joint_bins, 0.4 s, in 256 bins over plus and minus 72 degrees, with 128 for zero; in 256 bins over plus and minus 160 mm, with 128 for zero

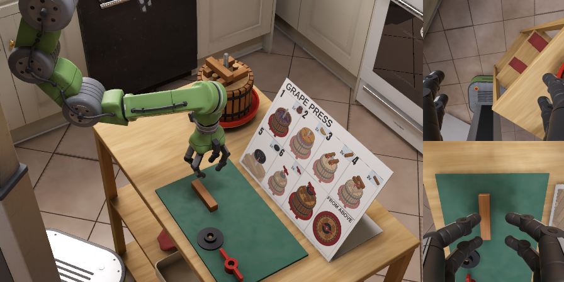R joints 70 -23 44 80 135 128 101, 202 -514 115, 1 1 -100, 81 -59 1, 32, tips 18 -24 146, 18 24 147, -18 24 147, -18 -24 147. L joints -25 58 -9 61 124 142 -121, 619 -55 283, 0 0 -100, 0 -100 0, 126, tips 18 74 147, 18 -74 147, -18 -74 147, -18 74 147. Torso joints 831. Base. Camera -827 -943 1328, 66 27 -71, 38 -92 1

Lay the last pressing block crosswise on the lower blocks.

136 130 124 125 131 122 124 65 128 128 128 128 128 128 128 128 128 128 128 128 128 128 128 128 128 128 128 255 128 128 128 128 128 128 128 128 128 128 128 128 128 128 128 128
